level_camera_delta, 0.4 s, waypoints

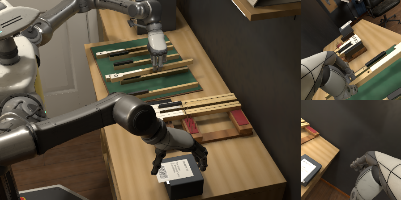R 61 864 807, 0 100 0, 97 0 23, 104, tips 9 -10 133, 25 112 135, 7 113 135, -11 113 131. L 11 1052 1531, 1 100 0, -30 0 95, 7, tips 17 -38 134, 25 -62 135, 7 -61 136, -11 -45 63. Base. Camera 1152, -1 63 78, 100 1 0

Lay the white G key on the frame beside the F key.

R501501500 L549481423499502500493t502484494i499508497m499509496r500497497 B500500500
